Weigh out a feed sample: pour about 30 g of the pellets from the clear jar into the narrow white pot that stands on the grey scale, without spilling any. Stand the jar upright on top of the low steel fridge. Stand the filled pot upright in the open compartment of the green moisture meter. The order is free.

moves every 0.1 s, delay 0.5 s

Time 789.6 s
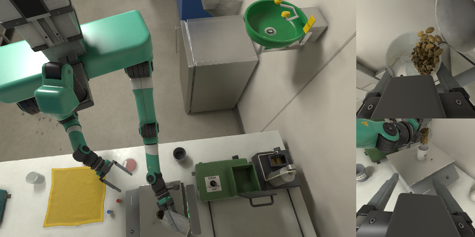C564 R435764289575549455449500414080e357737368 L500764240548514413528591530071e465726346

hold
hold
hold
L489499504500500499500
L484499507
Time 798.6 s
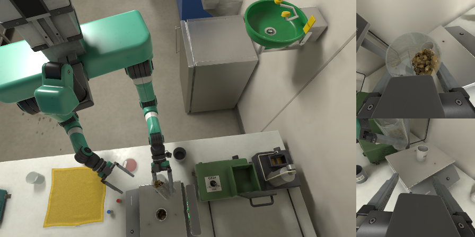C564 R439764286575549455448501414080e358737365 L483760280516544412410543505071e459739391

R544509466505507507500 L489541526512490516500
R539511469505506508500 L489540523512491515500
R530510476505505507500 L491533517510493511500
R520508484504503506500 L493524512507495508500
R510505492 L496513507504497504500
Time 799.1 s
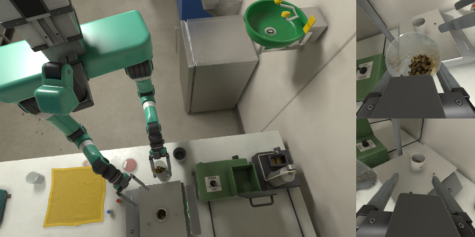C564 R459767270568555451441501419080e372739346 L479772299516559421402517493071e455737407

hold
hold
hold
hold
hold
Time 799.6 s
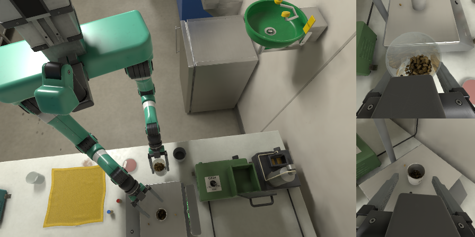C564 R473771259558564450435500424080e390733330 L475787307513572432402501482071e456737409

hold
hold
hold
hold
hold
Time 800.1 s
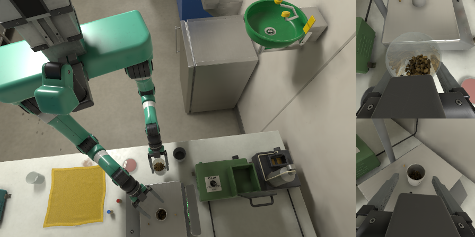C564 R473771259558565450435500424080e392733329 L475788308513573433402500481071e456737409

L500499500
R500495500e501495500 L500495500e500495499
R500488500e501487500 L500488500e500488499
R500479500e501479500 L500479500e500480499
R500472500e501475499 L500472500e500476500
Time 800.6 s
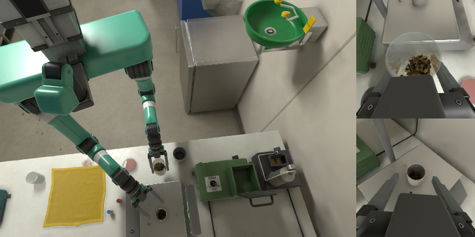C564 R473771259558565450435500424080e392733329 L475788308513573433402500481071e456737409

R500470500e501474499 L500469500e500475500
R500470500e501474499 L500470500e500475500
R500473500e501474499 L500473500e500475499
R500475500e501474500 L500474500e500475499
R500476500e501474500 L500475500e500475499
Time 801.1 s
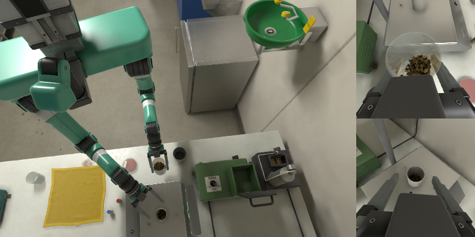C564 R473766259558565450435500424080e392729329 L475783308513573433402500481071e456733409

R500475500e501474500 L500475500e500475500
R500476500e501474500 L500476500e500475500
R500480500e500475500 L500480500e500475499
R500488500e500481500 L500488500e500482499
hold
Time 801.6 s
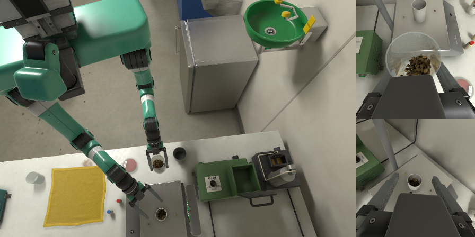C564 R473754259558565450435500424080e392718329 L475770308513573433402500481071e456722409

hold
hold
hold
R498505497500504500494
R494511493500508500482
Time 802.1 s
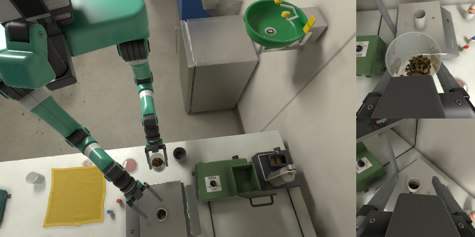C564 R473745259558565450435500424080e392707329 L475762308513573433402500481071e456711409

R490518489500513500500
R486523485501516500483 L500499500
R484527483501519500500
R483529482500520500488
R483529483500521500500
